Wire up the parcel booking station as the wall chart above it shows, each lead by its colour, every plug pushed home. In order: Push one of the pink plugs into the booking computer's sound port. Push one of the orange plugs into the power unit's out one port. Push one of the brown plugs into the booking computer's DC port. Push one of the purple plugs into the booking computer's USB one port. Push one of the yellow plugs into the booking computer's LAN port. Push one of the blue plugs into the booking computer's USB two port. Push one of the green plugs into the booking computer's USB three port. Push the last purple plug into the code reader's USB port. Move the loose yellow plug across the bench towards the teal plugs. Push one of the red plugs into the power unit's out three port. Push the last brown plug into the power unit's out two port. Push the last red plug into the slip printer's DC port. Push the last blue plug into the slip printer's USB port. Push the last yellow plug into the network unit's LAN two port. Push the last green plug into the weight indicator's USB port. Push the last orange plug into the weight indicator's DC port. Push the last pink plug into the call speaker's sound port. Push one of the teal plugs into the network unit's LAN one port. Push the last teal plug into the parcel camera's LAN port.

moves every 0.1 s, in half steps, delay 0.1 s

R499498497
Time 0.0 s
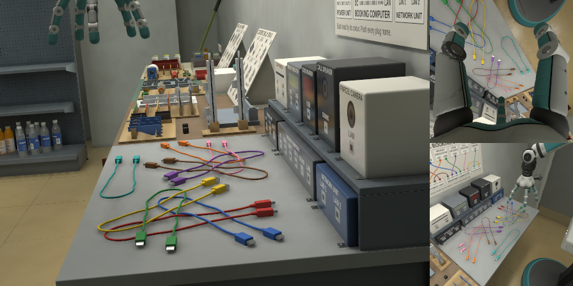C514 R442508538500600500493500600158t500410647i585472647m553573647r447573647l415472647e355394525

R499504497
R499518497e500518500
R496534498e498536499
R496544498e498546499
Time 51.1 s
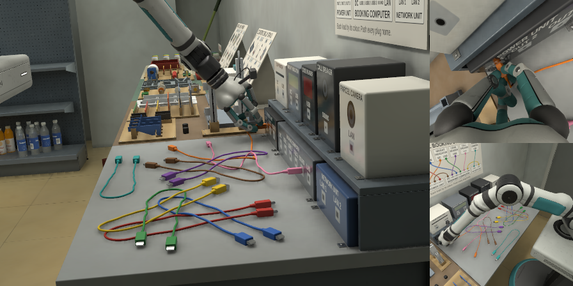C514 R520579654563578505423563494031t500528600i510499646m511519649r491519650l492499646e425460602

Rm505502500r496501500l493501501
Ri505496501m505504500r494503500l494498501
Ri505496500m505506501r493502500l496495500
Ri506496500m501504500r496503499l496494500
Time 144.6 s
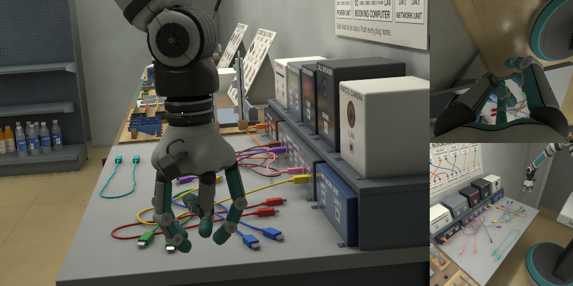C514 R491570435500600499460501592040t500528600i523492647m516523647r484523647l477493647e423432451

R536510635
R534512635
R534512635
R532510628
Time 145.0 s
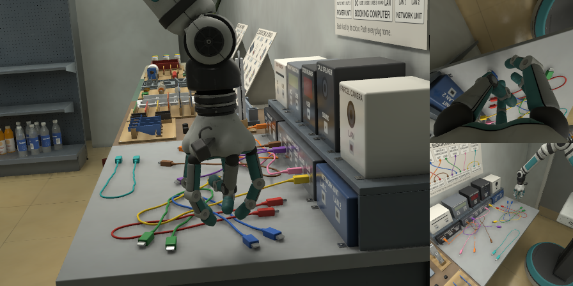C514 R498573464500600499460501592041t500528600i523492647m516523647r484523647l477493647e428436465

R526508606
R520506577
R511504541
hold
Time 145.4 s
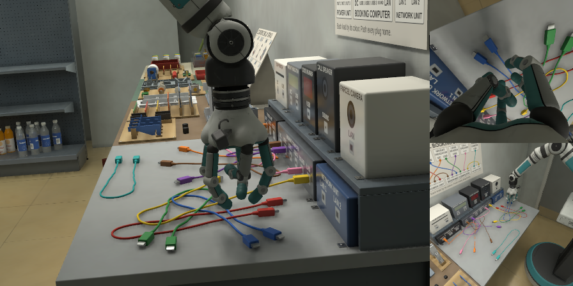C514 R503575481500600499460501592040t500528600i523492647m516523647r484523647l477493647e431440474

R498498499
hold
hold
hold
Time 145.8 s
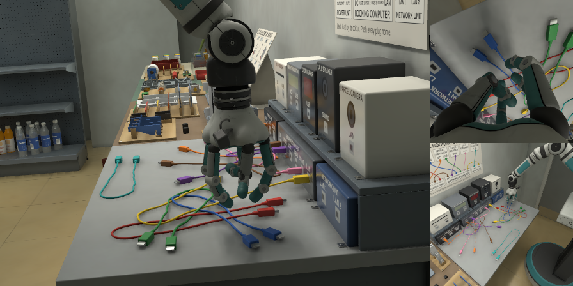C514 R503575482501600499460501592040t500528600i523492647m516523647r484523647l477493647e431440474

hold
R497498497
R499498493
hold
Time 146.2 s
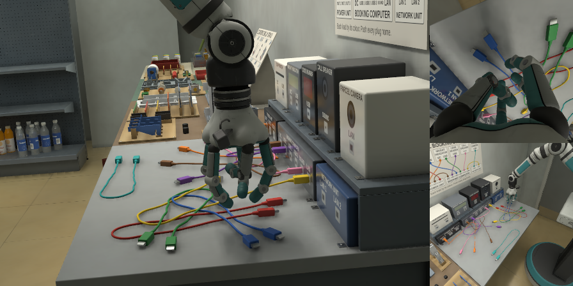C514 R503575481501600499460501592041t500528600i523492647m516523647r484523647l477493647e430440473

hold
hold
hold
Rm497495501r503495501
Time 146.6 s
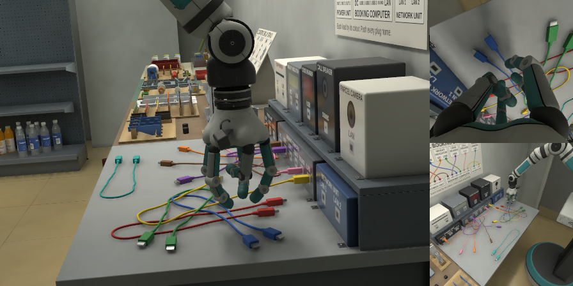C514 R503575481501600499460501592040t500528600i523492647m516523647r484523647l477493647e431440473

hold
Rm496494500r504494500
Rr503496499
hold
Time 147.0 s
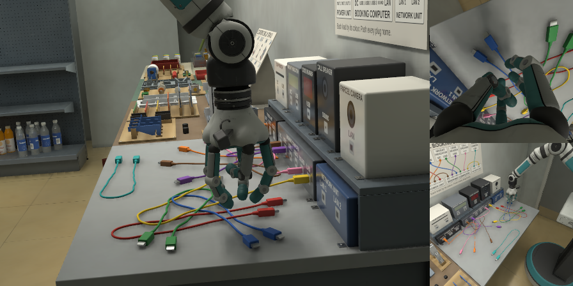C514 R503575481501600499460501592031t500528600i523492647m513517647r487518647l477493647e431440473

hold
hold
hold
hold
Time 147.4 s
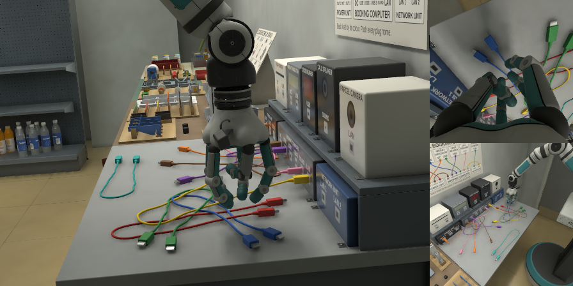C514 R503575481501600499460501592030t500528600i523492647m512516647r488517647l477493647e431440473

R505522467500506500500
R510544439500510500500
R508552447500508500500
R505544476500504500500
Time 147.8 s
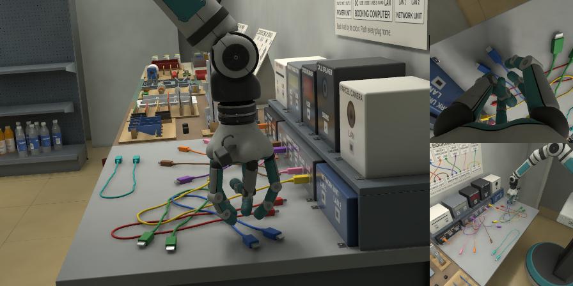C514 R505582473500600500465501593030t500528600i523492647m512516647r488517647l477493647e434445469

R500532496
R498520499
R498508499
hold
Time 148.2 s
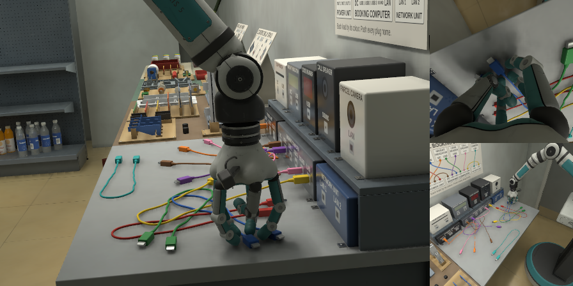C514 R505588472500600499465501594030t500528600i523492647m512516647r488517647l477493647e437449469

hold
hold
hold
hold
hold
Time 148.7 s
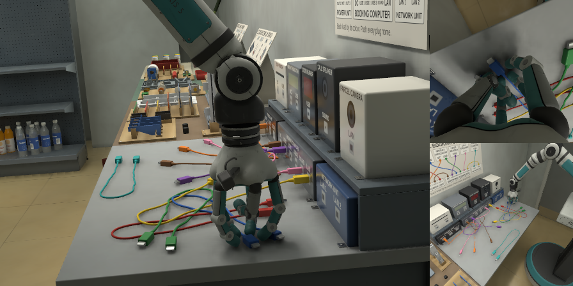C514 R505588472500600499465501594030t500528600i523492647m512516647r488517647l477493647e437449469

Ri494502500l506502500
hold
Ri494502500
Ri494502500l506502500
Ri494502500l506502500
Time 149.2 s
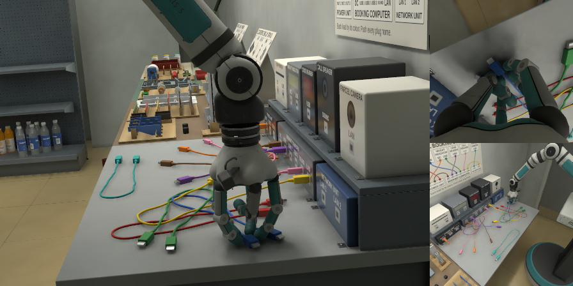C514 R505588472500600499465501594030t500528600i517495647m512516647r488517647l483495647e437449469

hold
Ri494502499l506501499
Ri491503497l508502498
Ri489503495l510501497
Ri488503494l512502494
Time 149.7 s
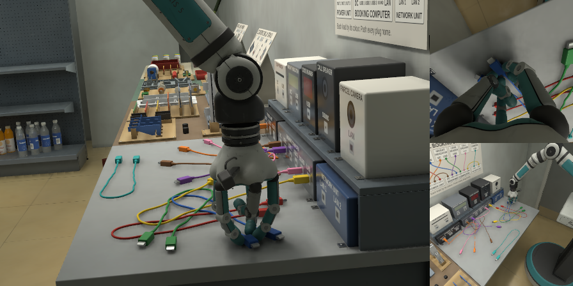C514 R505587472500600499465501594030t500528600i514496649m512516647r488517647l485496649e437449469

Ri489501494l512501494
Rl511500495
hold
R497488501500498500500
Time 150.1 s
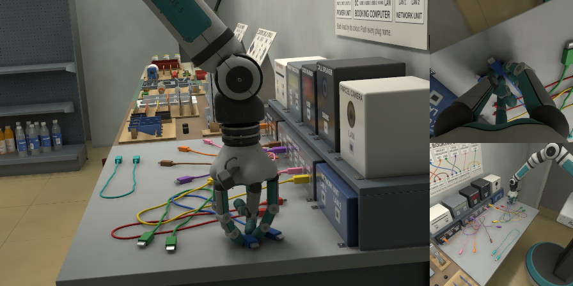C514 R505587472500600499465501594030t500528600i514496648m512516647r488517647l486496649e437449469

R498458504501496498500
R500426515498482495500
R499404534495454491500
R498410559490432487500
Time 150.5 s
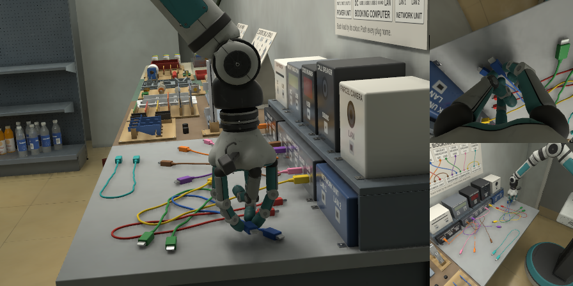C514 R505577475503600498456503590030t500528600i514496648m512516647r488517647l486495649e430439471

R501444589489424485500
R502478611491422485500
R503494620491424485500
R504496623492428484500
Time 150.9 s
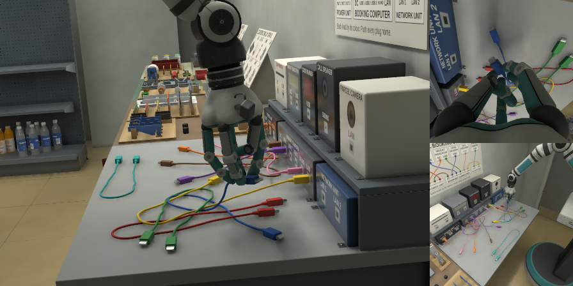C514 R506567495515599496416515552030t500528600i514496648m512516647r488517647l486495649e424434482

R502498628493432486500
R503498631494444489500
R505498631497464492500
R503500631500480496500
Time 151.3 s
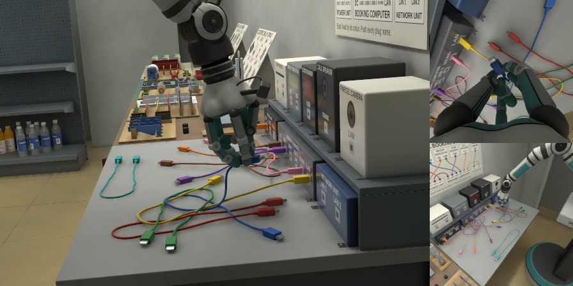C514 R507567522526597499404526509030t500528600i514496648m512516647r488517647l486495649e423437495

R502498633499488497500
R504496633499492497500
R504496633501492498500
R505500631501492498500
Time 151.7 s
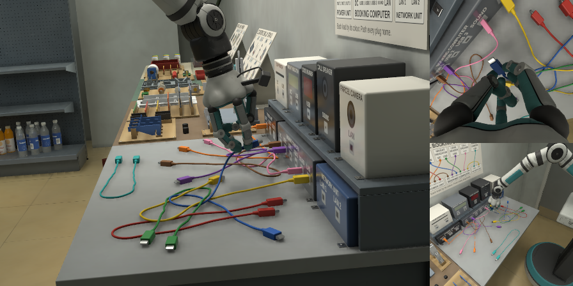C514 R508567551527596500404527500030t500528600i514496648m512516647r488517647l486495649e422447508

R504508629501492498500
R508526609502492496500
R513560559502492496500
R521578506501494498500
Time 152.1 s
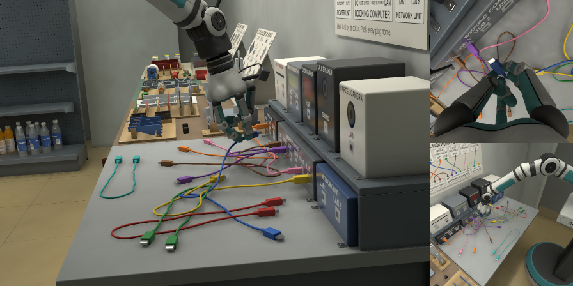C514 R510571577529596501404529494030t500528600i514496648m512516647r488517647l486496649e424463519

R525562465501496498500
R523532453
R511510468
hold
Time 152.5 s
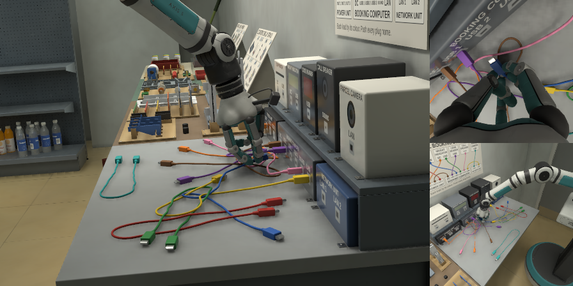C514 R515583571529596502405529492030t500528600i514496648m512516647r488517647l486496649e428468517

R499498497
hold
hold
hold
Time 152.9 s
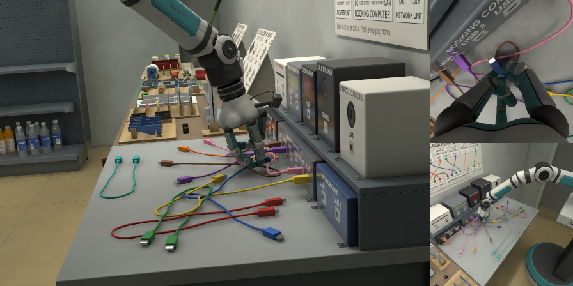C514 R515583571529596502405529492030t500528600i514496648m512516647r488517647l486496649e428468517

hold
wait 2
R513502490503498486500
R526506485508498475500
R528504490506498481500
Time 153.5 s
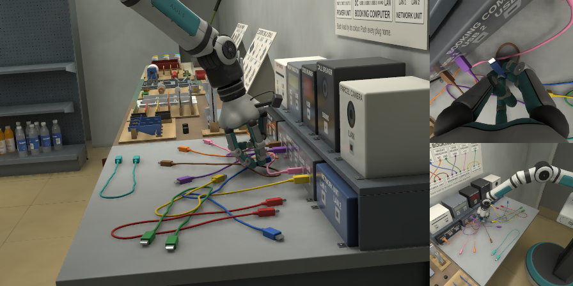C514 R517584570535594504407535492030t500528600i514496648m512516647r488517647l486496649e428467516

R525498497
R523496501501500498500
R520498499
R515498500
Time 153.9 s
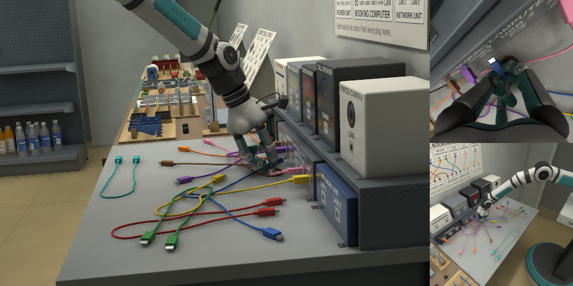C514 R523584569540591506409541492030t500528600i514496648m512516647r488517647l486496649e429470516

R513496501
R507492499
R505484498
R503480497498500499500
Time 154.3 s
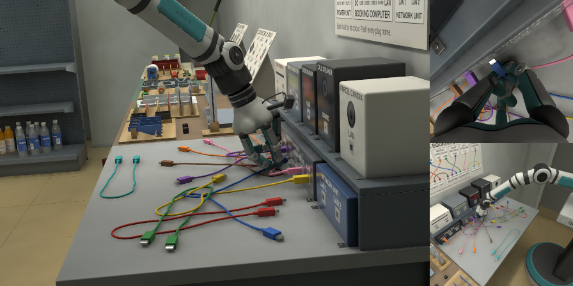C514 R525584570540591506409540492030t500528600i514499648m512516647r488517647l486498649e430471516

R503480497
hold
R501490498
hold
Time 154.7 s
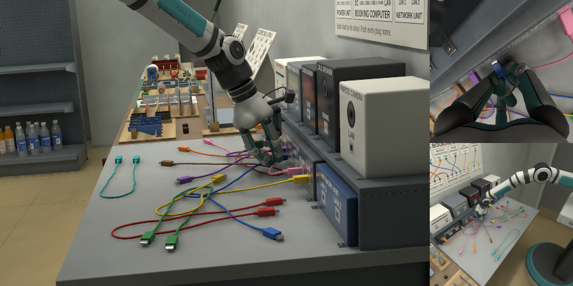C514 R525581569540592505409540492030t500528600i514499648m512516647r488517647l486498649e429470516

hold
hold
hold
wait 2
Ri495495498m498497500r502496500l502495499
